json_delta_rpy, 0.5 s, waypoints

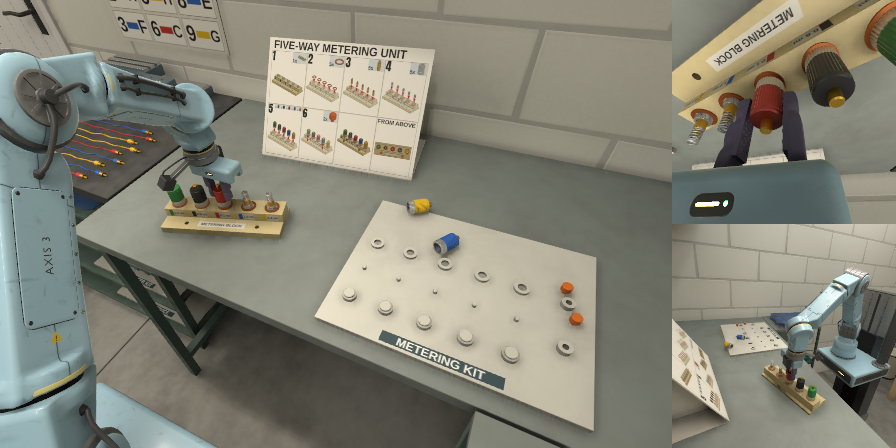R 581 224 78, 1 0 -100, -1 100 0, 29. Base. Camera 118 -313 599, 63 33 -70, 42 -91 -5

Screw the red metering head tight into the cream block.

{"arm": {"position": {"x": 12.6, "y": -7.6, "z": -1.1}, "rotation": {"roll": 0.3, "pitch": 0.6, "yaw": -64.6}, "grip": 0.28}, "base": {"forward": 0.0, "left": 0.4, "turn_left": 0.0}}
